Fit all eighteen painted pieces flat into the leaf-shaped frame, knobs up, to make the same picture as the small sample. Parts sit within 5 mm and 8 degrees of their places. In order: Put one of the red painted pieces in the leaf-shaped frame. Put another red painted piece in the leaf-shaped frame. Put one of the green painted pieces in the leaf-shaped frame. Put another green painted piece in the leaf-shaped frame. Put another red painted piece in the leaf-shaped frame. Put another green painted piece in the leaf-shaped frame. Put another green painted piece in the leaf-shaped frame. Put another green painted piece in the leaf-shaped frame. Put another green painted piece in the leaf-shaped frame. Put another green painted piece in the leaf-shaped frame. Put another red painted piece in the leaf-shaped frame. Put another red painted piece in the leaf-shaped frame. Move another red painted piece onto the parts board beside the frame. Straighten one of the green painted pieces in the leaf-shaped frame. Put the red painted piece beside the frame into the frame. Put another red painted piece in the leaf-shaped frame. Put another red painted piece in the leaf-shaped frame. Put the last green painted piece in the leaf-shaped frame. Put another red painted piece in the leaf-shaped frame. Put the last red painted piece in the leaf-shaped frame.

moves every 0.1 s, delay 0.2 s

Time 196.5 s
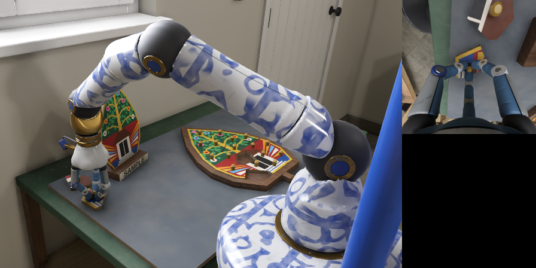C528 R441658458500600500586500551009t500488647i512507647m489506648e491551413

R500497500t500507495i488492493m513493492
R500492500t500508496i488494494m512494493
R500483500m511494494
R500478501
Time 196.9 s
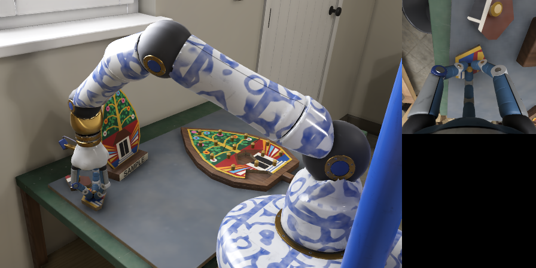C528 R441658458500600500586500551007t500489646i511506646m490505646e491551413

R500481500
R500488500
R500494500
hold
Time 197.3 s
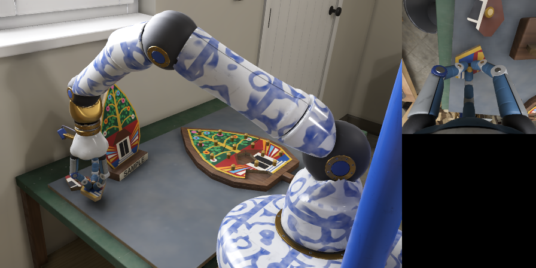C528 R441650458500600500586500551007t500490646i511506646m490505647e493547412

hold
R505497501500498500500
R512494504500495500500
R528490509499489500500
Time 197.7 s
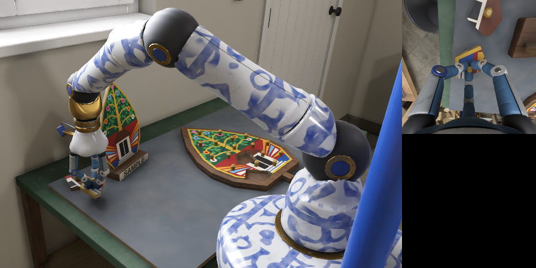C528 R441649458500600500586500551007t500490646i511506646m490505647e493546411

R543488513499484500500
R555491517500480500500m512495494
R560496518500477499500
R561498519500476499500e527477515
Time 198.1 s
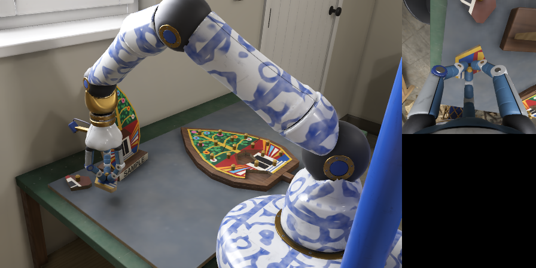C528 R452645462500600500577500563007t500490646i511506646m490505647e499538414

R562499519499476499500e528479517
R562499518499476499500
R561499519499476499500
R561499519500476499500
